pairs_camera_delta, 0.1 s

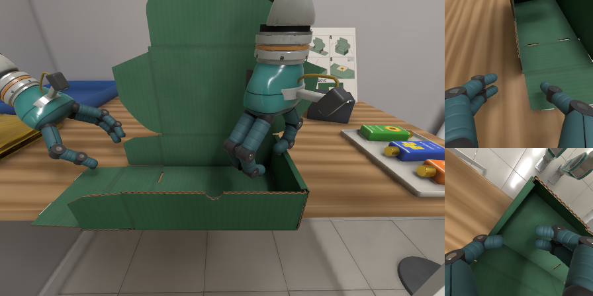R 68 23 306, 1 85 52, -75 35 -56, 45, tips 0 -31 126, 12 31 130, -12 31 130. L -240 -2 399, 70 62 36, -14 61 -78, 71, tips 0 45 144, 12 -43 145, -12 -43 145. Base. Head 0 30. Camera 241, 0 -87 -50

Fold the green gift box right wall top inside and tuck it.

R: position x=+1 y=+12 z=+5 rotation rx=-1.5 ry=-0.4 rz=+0.7 grip=+3 thumb thumb_x=+0 thumb_y=-3 thumb_z=+6 index index_x=+0 index_y=-1 index_z=+0 middle middle_x=+0 middle_y=+0 middle_z=+0 | L: position x=+3 y=+28 z=-51 rotation rx=-1.7 ry=+0.2 rz=-1.8 grip=+1 thumb thumb_x=+0 thumb_y=+0 thumb_z=+0 index index_x=+0 index_y=+0 index_z=+0 middle middle_x=+0 middle_y=+0 middle_z=+0 | base forward=+0 left=+0 turn_left=+0.0
